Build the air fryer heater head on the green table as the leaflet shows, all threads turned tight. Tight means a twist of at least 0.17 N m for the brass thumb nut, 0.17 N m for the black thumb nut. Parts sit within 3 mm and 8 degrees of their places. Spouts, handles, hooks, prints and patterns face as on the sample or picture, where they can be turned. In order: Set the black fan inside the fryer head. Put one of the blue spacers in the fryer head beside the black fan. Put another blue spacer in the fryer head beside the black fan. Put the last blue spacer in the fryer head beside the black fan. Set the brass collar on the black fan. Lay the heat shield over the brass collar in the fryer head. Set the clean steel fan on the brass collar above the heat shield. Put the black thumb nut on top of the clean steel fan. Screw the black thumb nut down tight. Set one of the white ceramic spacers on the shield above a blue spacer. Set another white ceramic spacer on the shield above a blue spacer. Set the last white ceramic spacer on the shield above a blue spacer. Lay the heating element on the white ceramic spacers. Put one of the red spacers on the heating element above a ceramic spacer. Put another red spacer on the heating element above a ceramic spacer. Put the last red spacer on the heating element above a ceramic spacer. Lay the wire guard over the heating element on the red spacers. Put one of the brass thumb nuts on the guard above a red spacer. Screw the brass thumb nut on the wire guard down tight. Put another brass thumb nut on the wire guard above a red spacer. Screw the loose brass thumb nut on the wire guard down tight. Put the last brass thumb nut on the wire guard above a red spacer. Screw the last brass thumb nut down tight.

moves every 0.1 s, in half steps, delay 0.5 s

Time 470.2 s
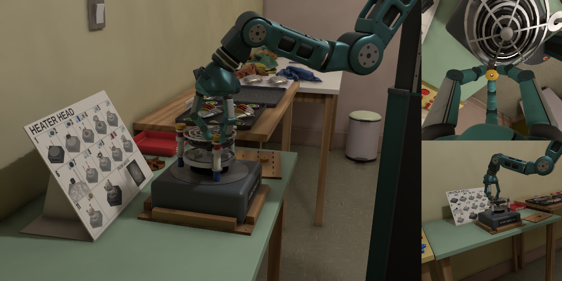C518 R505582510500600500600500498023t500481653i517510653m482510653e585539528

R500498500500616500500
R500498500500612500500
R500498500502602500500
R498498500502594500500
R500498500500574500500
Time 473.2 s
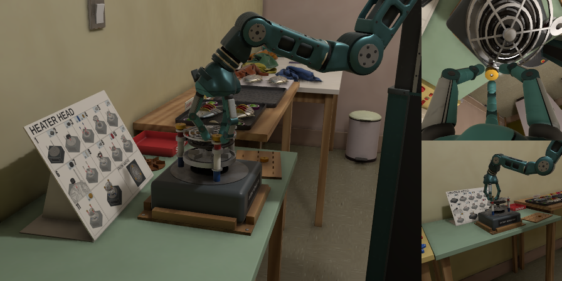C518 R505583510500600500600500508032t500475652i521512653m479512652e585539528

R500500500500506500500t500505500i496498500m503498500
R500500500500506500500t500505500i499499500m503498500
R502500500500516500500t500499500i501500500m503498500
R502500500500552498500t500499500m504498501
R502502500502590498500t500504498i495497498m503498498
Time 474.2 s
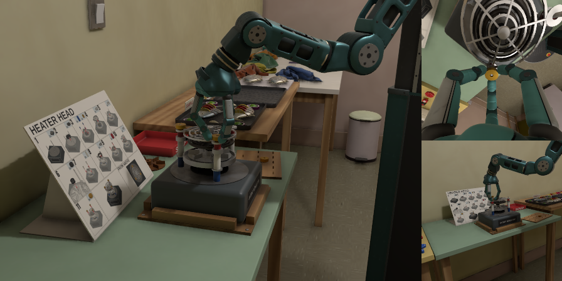C518 R505583510501600499599499487024t500479653i518510653m483510653e584538527

R498498500502612500500t500510496i490494495m509494495
R498498500500604500500t500511496i489494495m510494495
R498498500500594500500
R500498502500572500500i489494494
R500498502500538500500t500511495
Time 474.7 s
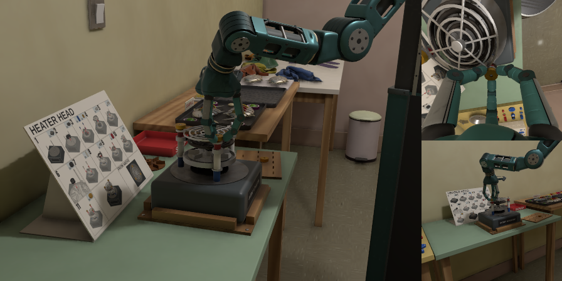C518 R506583510500600499540499409020t500481652i516509652m484509651e574529519

hold
hold
Rt500508496i490495495m508495496
R500498500498494500500t500503499i496498499m503498499
R500498502500484500500t500499500i501500500m499500500
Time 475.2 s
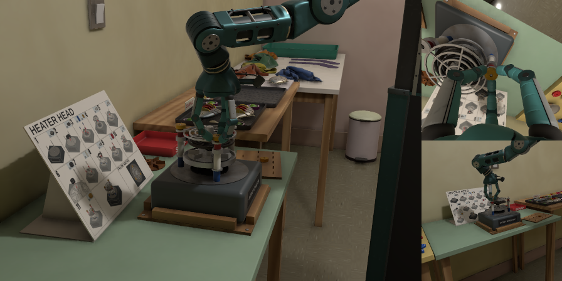C518 R505583510500600500455500410020t500481653i516509652m484509652e558509515

R500498502500470500500t500499500i501501500
R500500500500438500500t500498500i501501500m498501500
R500502500498406500500t500498500i501501500m498501500
R502500500500392500500t500495500i503502500m496502500
R502500500500388502500t500495499i504502499
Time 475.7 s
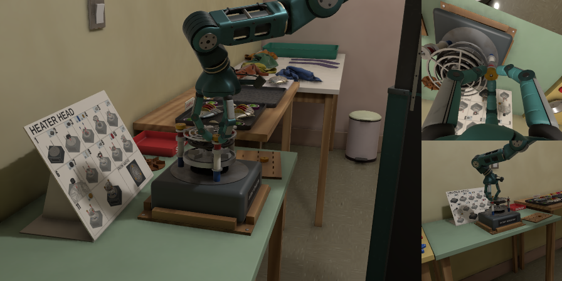C518 R505583510500600500452500412021t500481653i516509652m484509652e557508515

R502502500500388502500t500497499
R502502502500388500500i502501500
R500500502500388500500t500501500
R500498502500388500500
R500500502500390500500
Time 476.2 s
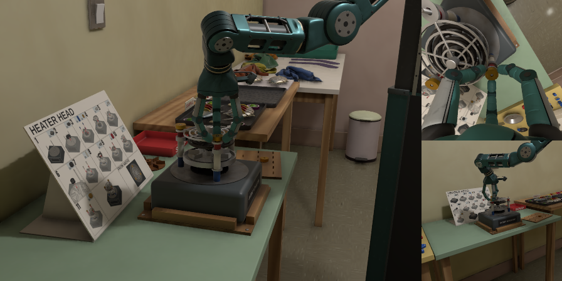C518 R505583510501600500513499401027t500477653i519511653m481511652e568523517

R500500500498398502500
R500500500498434502500m499500500
hold
R500500500500496500500
hold
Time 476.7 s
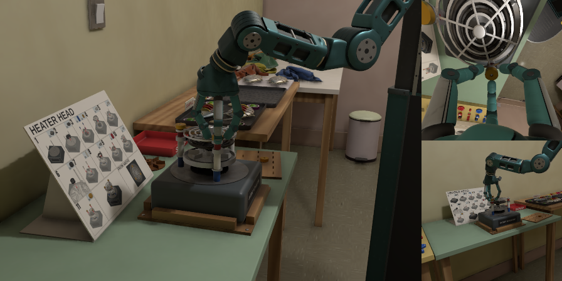C518 R505583510501600500591499459033t500475652i522513652m479512652e582537524

Rt500502500i498499500m501499500
R500500502500502500500t500505500i496498500m503498500
R500500502500504500500
R500500500500506498500t500505500i496498500m503498500
R502500498500506498500t500505500i496498500m503498500
